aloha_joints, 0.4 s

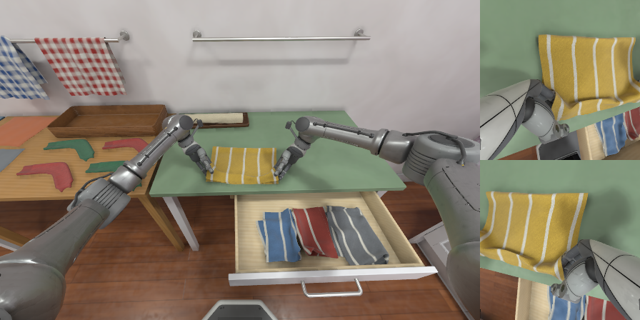R joints 65 47 -74 79 112 -69 62, 617 -148 848, -69 58 -43, 53 0 -85, 20, tips 16 33 134, 25 69 135, 6 68 135, -11 69 131. L joints 47 28 -31 75 78 -98 64, 630 118 848, -70 -57 -43, -53 1 85, 20, tips 16 -32 134, 25 -68 135, 6 -69 135, -11 -69 132. Torso joints 727. Base. Head 0 46. Camera 138 0 1426, 69 0 -72, 0 -100 0
[0.815, 0.493, -0.545, 1.310, 1.370, -1.708, 1.125, 0.19, 0.016, -0.032, 0.134, 0.025, -0.068, 0.135, 0.006, -0.069, 0.135, -0.011, -0.069, 0.132, 1.128, 0.828, -1.285, 1.387, 1.950, -1.209, 1.082, 0.19, 0.016, 0.033, 0.134, 0.025, 0.069, 0.135, 0.006, 0.068, 0.135, -0.011, 0.069, 0.131, 0.727, 0.000, 0.000, 0.000, 0.000, 0.799]

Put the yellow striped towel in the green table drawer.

[0.809, 0.515, -0.549, 1.323, 1.386, -1.706, 1.122, 0.19, 0.015, -0.032, 0.134, 0.025, -0.069, 0.135, 0.006, -0.069, 0.135, -0.011, -0.069, 0.132, 1.124, 0.841, -1.282, 1.389, 1.954, -1.215, 1.071, 0.19, 0.015, 0.033, 0.134, 0.025, 0.069, 0.135, 0.007, 0.069, 0.135, -0.011, 0.069, 0.131, 0.726, 0.000, 0.000, 0.000, 0.000, 0.799]
